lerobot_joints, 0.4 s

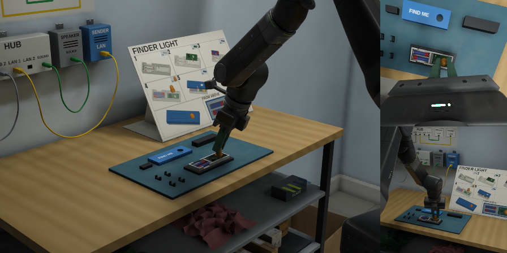R joints -18 47 87 12 26 -26, 615 134 51, 29 19 -94, 55 -83 0, 15. Torso joints 452. Camera -533 878 602, 82 -47 -34, -50 -87 0
{"j1.pos": -17.8, "j2.pos": 47.4, "j3.pos": 87.2, "j4.pos": 12.4, "j5.pos": 26.3, "j6.pos": -26.0, "grip.pos": 13, "t1.pos": 451.9}

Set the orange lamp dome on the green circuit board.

{"j1.pos": -17.8, "j2.pos": 48.7, "j3.pos": 87.3, "j4.pos": 12.6, "j5.pos": 25.0, "j6.pos": -25.7, "grip.pos": 10, "t1.pos": 451.9}
